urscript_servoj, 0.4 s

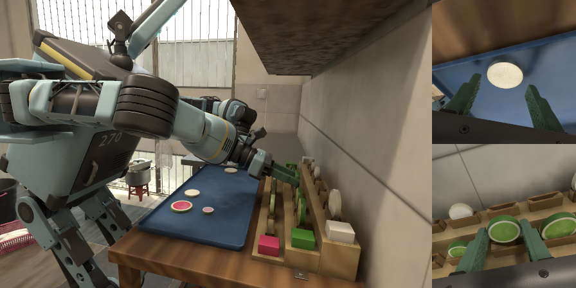R joints 122 13 -113 94 16 -74 -71, 674 -23 98, 94 0 -34, 0 -100 -1, 45. L joints 111 58 -87 108 103 -81 -72, 452 239 41, -18 -28 -94, 86 -51 -1, 63. Torso joints 372. Base. Camera 619 -645 310, -25 94 -21, 96 27 3
servoj([2.1283, 0.2213, -1.9674, 1.6360, 0.2865, -1.2927, -1.2390]) # right
rq_move(150) # right
servoj([1.9361, 1.0047, -1.5193, 1.8905, 1.8007, -1.4207, -1.2493]) # left
rq_move(108) # left
set_torso([0.372])
set_base([0.000, 0.000, 0.0000])

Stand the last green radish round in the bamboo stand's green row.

servoj([2.1241, 0.2223, -1.9697, 1.6352, 0.2813, -1.2916, -1.2363]) # right
rq_move(154) # right
servoj([1.9298, 1.0047, -1.5213, 1.8881, 1.7976, -1.4161, -1.2521]) # left
set_base([0.000, 0.000, 0.0001])
